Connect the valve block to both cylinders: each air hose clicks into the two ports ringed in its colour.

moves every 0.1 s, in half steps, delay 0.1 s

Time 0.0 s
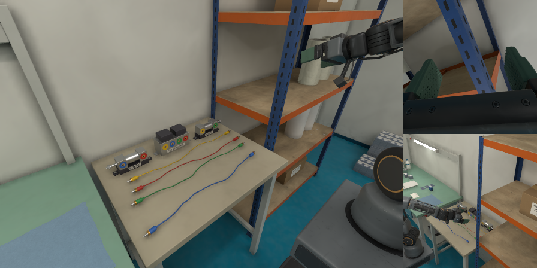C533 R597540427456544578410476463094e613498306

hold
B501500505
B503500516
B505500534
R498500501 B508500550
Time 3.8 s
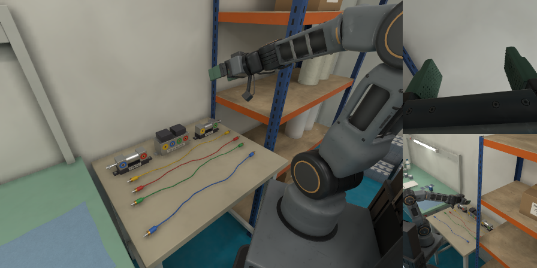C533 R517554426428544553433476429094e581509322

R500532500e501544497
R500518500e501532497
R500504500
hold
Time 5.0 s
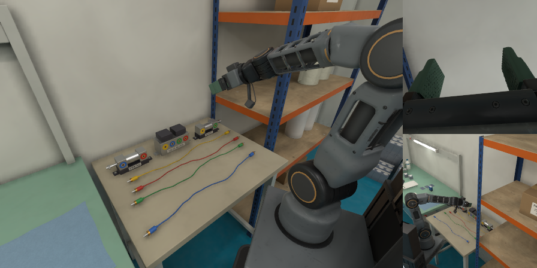C533 R518564429435554554437501423082e580517325

R503526516513488467460
R503524516513486469460
R505526515513484467468
R505526515513484467500
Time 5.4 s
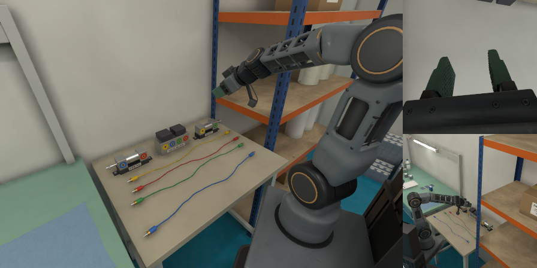C533 R518569432443563553447522418046e578516330

R504526513511484467500
R502526514509484468500
R502528514509482468500
R503528516509482468500
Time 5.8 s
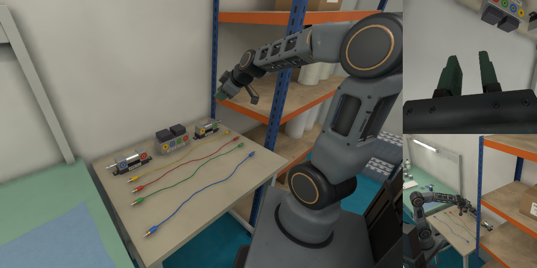C533 R519575435453571553465540415028e577516335

R505528515507482469500
R504528513505482469500
R504528513505480469500
R504528513507480469500
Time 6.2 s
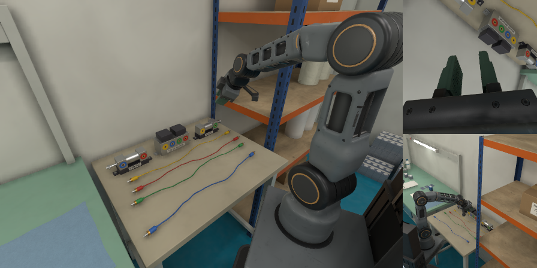C533 R519581438463578551487550414028e574516340

R505530515505478469500
R502530514501478470500
R502530514501478470500
R504530513501478470500
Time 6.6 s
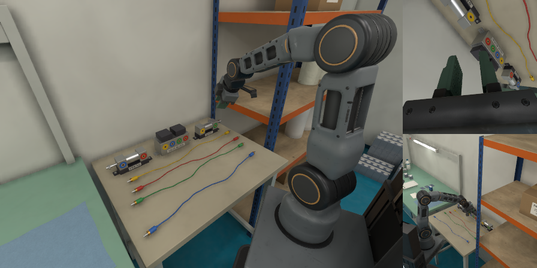C533 R520587441474584548511552416028e571516346

R505530515501478470500
R505530515499476469500
R504530513497476471500
R504532511497476471500
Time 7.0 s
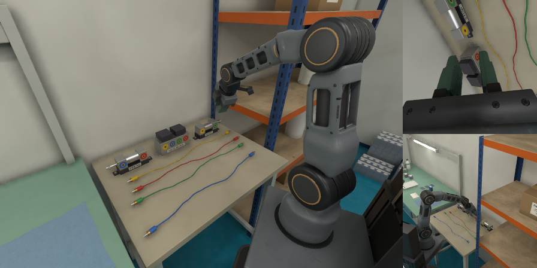C533 R521593445485588545537547420028e567518352

R504532513497476471500
R502532514496476472500
R502532514494476473500
R504532513494476473500
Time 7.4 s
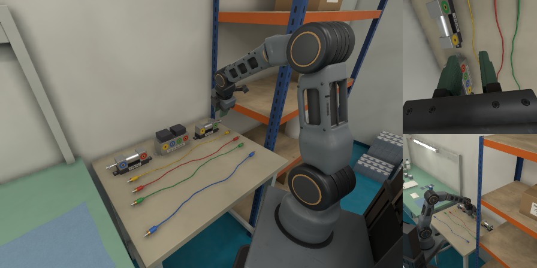C533 R521600447496591541558536427028e563520359

R504534513494476473500
R504532513494476473500
R502534514492474473500
R502534514490474474500
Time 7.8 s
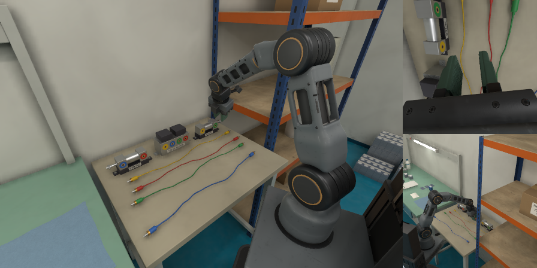C533 R522607450507593537576519438028e558523366

R504534513490476476500
R504530511491478478500
R502518508493486485500
hold
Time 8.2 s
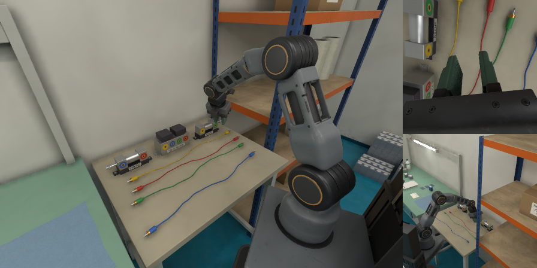C533 R522614453517593533587501451028e554528372

hold
hold
R508510519502508499500
R517524541502516499500
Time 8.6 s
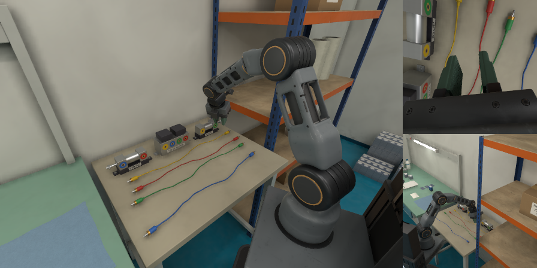C533 R523614453518593532587500452028e553528373

R524542564502526499500
R529554575502532499500
R530562577502534499500
R529564575502534499500
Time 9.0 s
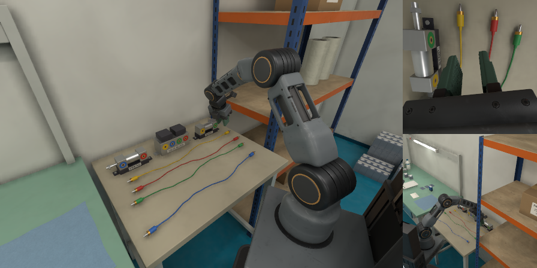C533 R528623467525592529576500436028e551536384

R523554560502528499500
R517540541502520499500
R508520520503510501500
hold
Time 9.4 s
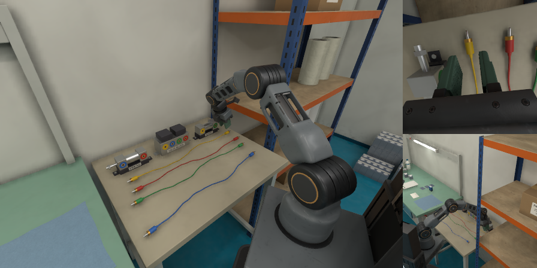C533 R532633478530592525564500423028e549549396

R500500500502500499500
hold
hold
R503518503
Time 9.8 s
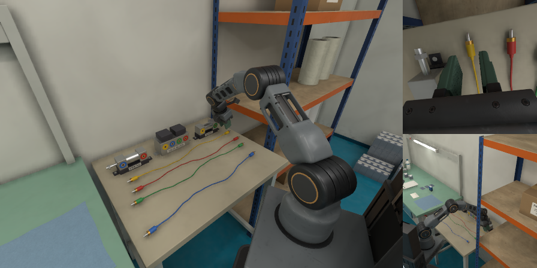C533 R532634478530592525563501423028e549550396

R506538506
R506546506498498501500
R503538503
R501530502
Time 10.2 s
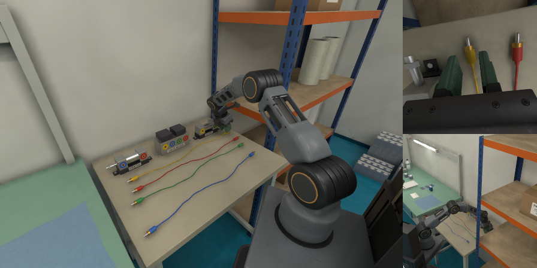C533 R533641479530592525564500423028e549554399

R500526500
R500518500
R500510500
R500504500
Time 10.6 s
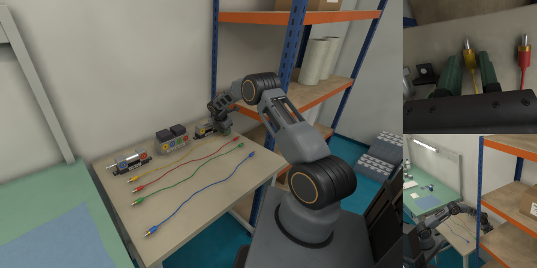C533 R533645479530592525564500423028e548556400

hold
hold
R500502500499500498472
hold
R500502500500500500500
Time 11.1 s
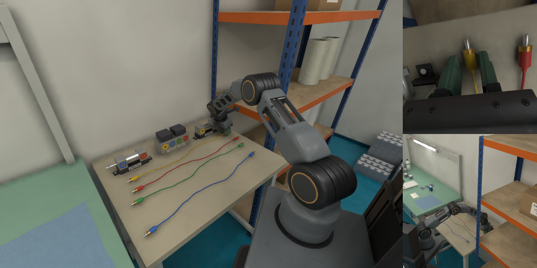C533 R533646479530592525564500423028e548557400

hold
hold
hold
hold
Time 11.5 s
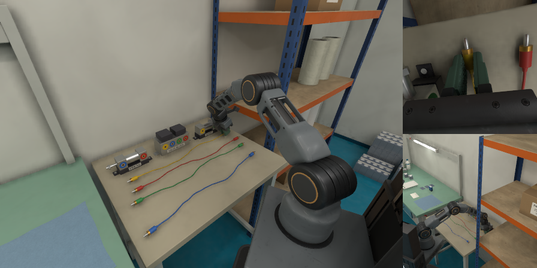C533 R533646479530592525564500423013e548557400

hold
R502480499
R502458499500498500500
R498446501500490500500
R498450501500480500500
R498456501500470500500
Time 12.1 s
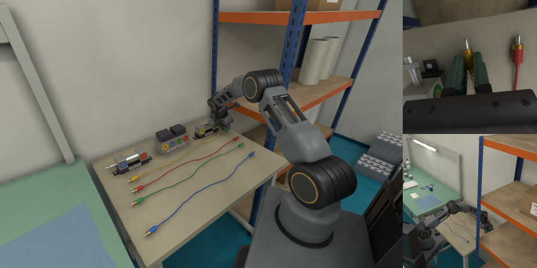C533 R533639479529592526566500425013e549553398

R497464497500466500500
R494472487500464500500
R491480478498462501500
R489486470498462501500
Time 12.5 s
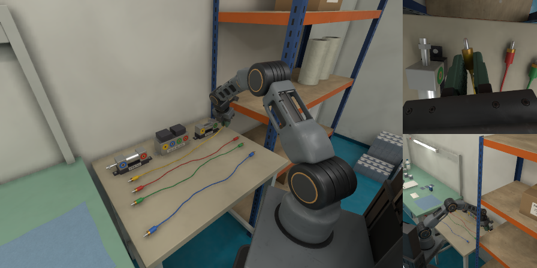C533 R533631478523592532582500442013e551546394

R487492466500464500500
R486494462500464500500
R486494460498464501500
R484494463498462501500
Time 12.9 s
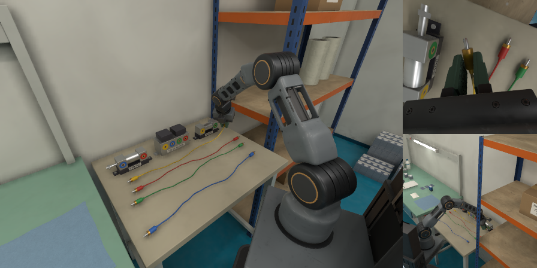C533 R530629471514592537594500466013e553538387

R483496465501462502500
R480498469501464502500
R476500470498464501500
R471502473498464501500
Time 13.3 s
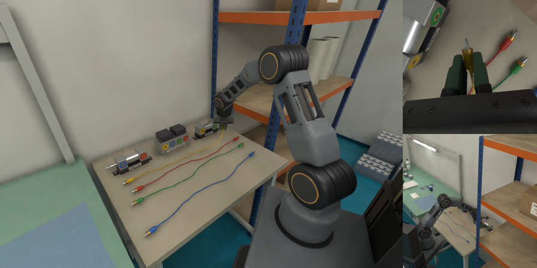C533 R526628464503592539600500493013e555533382

R468504476500462500500
R466506477500462500500
R462508480500464500500
R464510486499464503500
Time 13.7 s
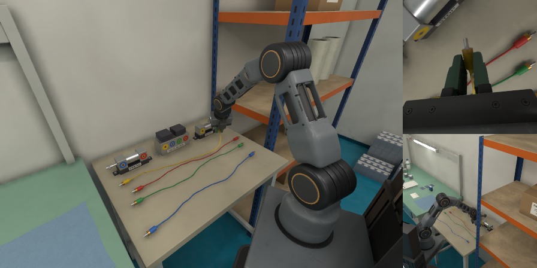C533 R520629459493592538598500519013e554532379

R466514492499462503500
R470518499501462502500
R472522504500462500500
R478524509500464500500
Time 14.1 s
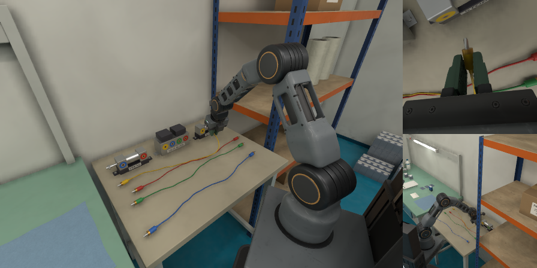C533 R513632457482592535590500545013e553533381

R481522514500468500500
R490514509500480500500
hold
R500500500
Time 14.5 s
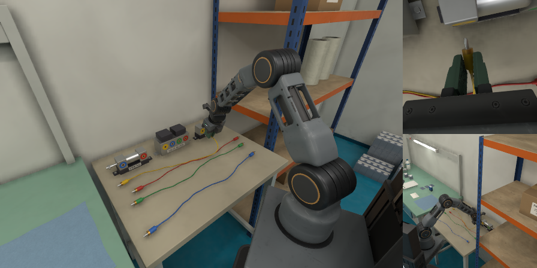C533 R509636459476592530578500562013e551537385

hold
R499500503
R495500510
R489500518
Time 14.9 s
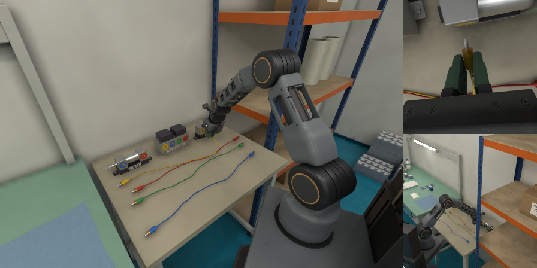C533 R509636459476592530578500563013e551537385

R488502521
R489500518
R488500514
R488500514
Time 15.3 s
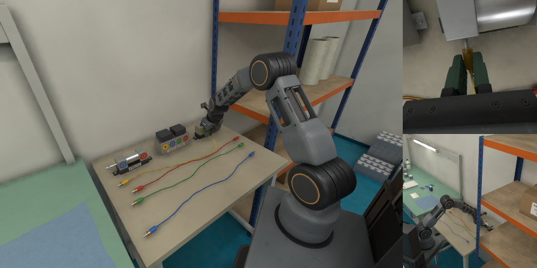C533 R507636463476592530578500563013e550540387

R484498522
R481496527
R482496524
R480494525
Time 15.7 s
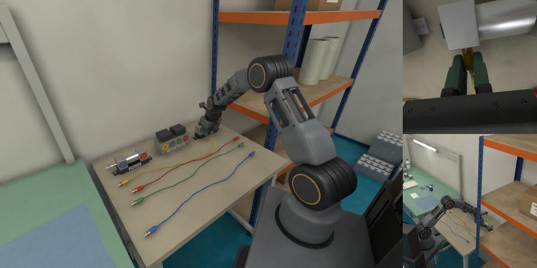C533 R506637464477593528578500563013e549542389

R479494527
R479494527
R479494527
R481494527
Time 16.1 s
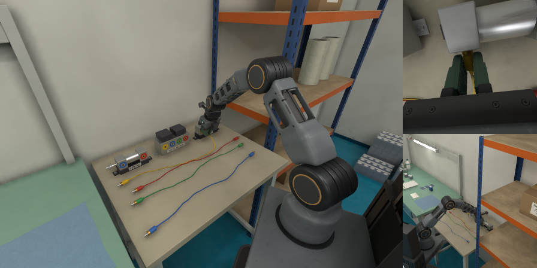C533 R505636465478594527578500563013e549543390

R482494524
hold
R488496516
R495498506
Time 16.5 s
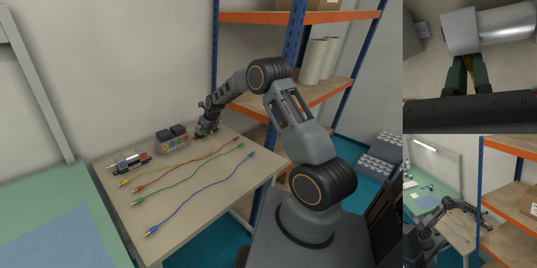C533 R505636465478594527578500563013e548543390

R499498503
R501500497
hold
hold
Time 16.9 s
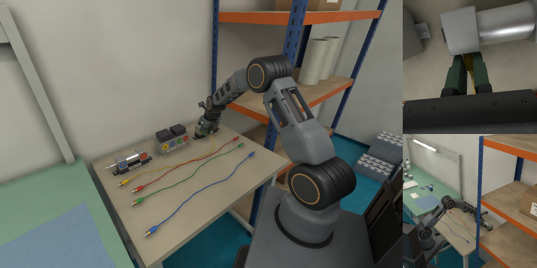C533 R505636465476592530578500563013e549542389

R501500497500500500512
hold
hold
hold
